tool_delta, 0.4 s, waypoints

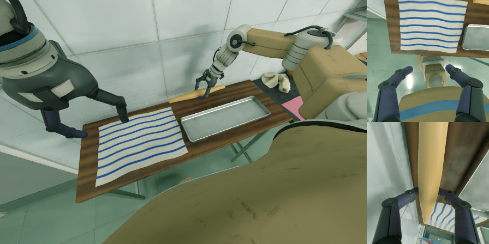R 82 468 516, -40 91 7, 36 23 -90, 32, tips 0 -24 145, 0 25 145. L -178 224 144, -2 100 6, 90 -1 45, 70, tips 0 46 146, 0 -41 147. Base. Camera 553, 0 82 57, 100 0 0

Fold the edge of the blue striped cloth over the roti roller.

R404513531497499502485t500528488i500458478 L498455590500504504487t500489499i500508499
